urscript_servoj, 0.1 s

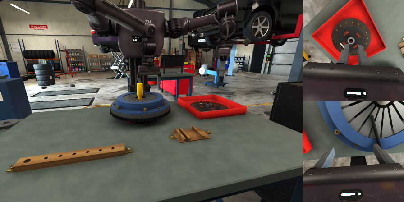R joints 101 10 -110 122 -68 -1 20, 295 7 966, 0 2 -100, -1 -100 -2, 96. L joints 122 70 -123 112 -83 9 0, 424 351 1045, 0 0 -100, 77 -63 0, 20. Torso joints 805. Base. Camera 1068 -154 1135, -93 21 -29, 22 98 -1
servoj([1.7553, 0.1770, -1.9258, 2.1269, -1.1802, -0.0197, 0.3577]) # right
rq_move(34) # right
servoj([2.1337, 1.2137, -2.1555, 1.9538, -1.4506, 0.1516, 0.0073]) # left
rq_move(209) # left
set_torso([0.805])
set_base([0.000, 0.000, 0.0000])

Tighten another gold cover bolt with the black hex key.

servoj([1.7700, 0.2783, -1.9615, 2.2221, -1.1689, -0.0587, 0.2778]) # right
servoj([2.1355, 1.2190, -2.1558, 1.9562, -1.4521, 0.1504, 0.0048]) # left
